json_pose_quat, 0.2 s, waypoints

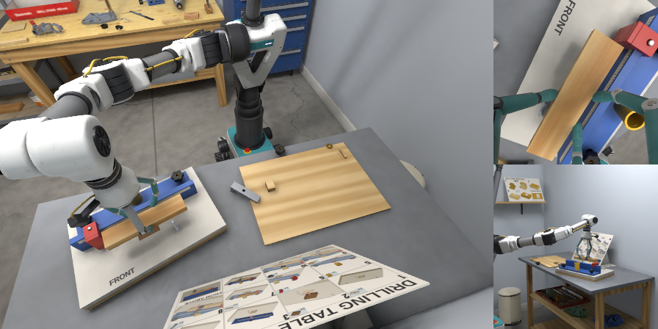R 634 -523 119, -10 -2 -100, -98 -18 10, 53, tips 0 -36 199, 26 17 198, -26 18 198. Base. Camera 963 -365 654, -57 20 -79, 36 93 -2
{"arm": {"position": [0.634, -0.523, 0.119], "rotation": [0.038, 0.766, -0.641, -0.032], "gripper": 0.053, "thumb": [0.000, -0.036, 0.199], "index": [0.026, 0.017, 0.198], "middle": [-0.026, 0.018, 0.198]}, "base": [0.000, 0.000, 0.000]}

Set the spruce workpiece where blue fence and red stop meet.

{"arm": {"position": [0.633, -0.522, 0.097], "rotation": [0.034, 0.767, -0.640, -0.031], "gripper": 0.038, "thumb": [0.000, -0.029, 0.198], "index": [0.024, 0.014, 0.198], "middle": [-0.024, 0.014, 0.198]}}
